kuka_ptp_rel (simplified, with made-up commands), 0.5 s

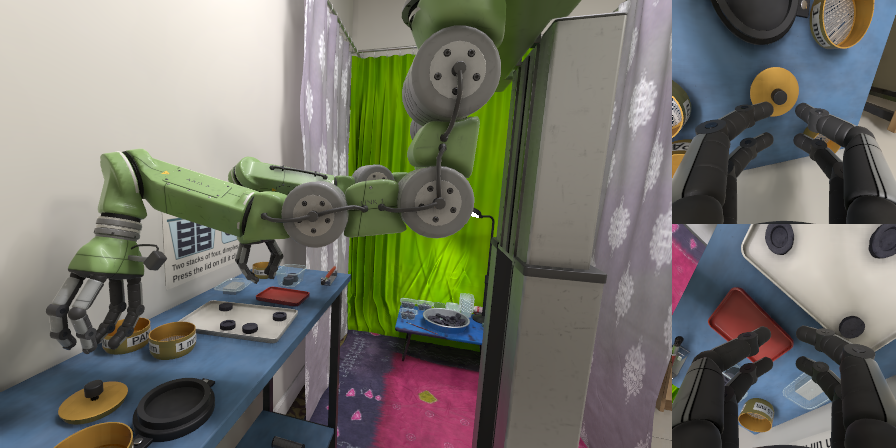R joints -27 1 83 15 43 -132 28, 498 -14 85, -5 -13 -99, 70 71 -13, 25, tips 18 -20 147, 18 20 146, -18 20 147, -18 -20 147. L joints 12 4 66 36 26 -127 -59, 554 377 93, -1 33 -94, -3 94 33, 21, tips 18 19 146, 18 -19 146, -18 -19 146, -18 19 146. Torso joints 690. Base. Camera 99 698 338, 27 -95 -15, -96 -28 3

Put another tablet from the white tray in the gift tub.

R: PTP_REL {A1 -8.91, A2 13.83, A3 -12.57, A4 -2.96, A5 -1.52, A6 9.20, A7 31.08}
R: GRIP(25.1)
L: PTP_REL {A1 -0.01, A2 -0.40, A3 2.31, A4 -2.24, A5 -0.31, A6 0.53, A7 -0.21}
L: GRIP(21.3)
SET_torso({t1 -3.7})
